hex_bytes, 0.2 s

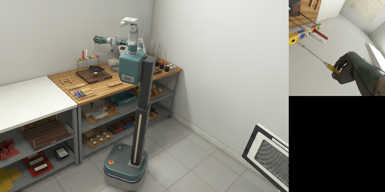R -425 869 2496, -73 8 68, -68 -3 -73, 11, tips 15 34 125, 20 60 125, 4 59 126, -12 57 122, -28 56 110. Base. Camera 2037, 6 52 85, 99 -11 0

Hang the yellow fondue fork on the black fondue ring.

83380680A8017D77DEFFF800800800800800800800800800800800800800800800800800800
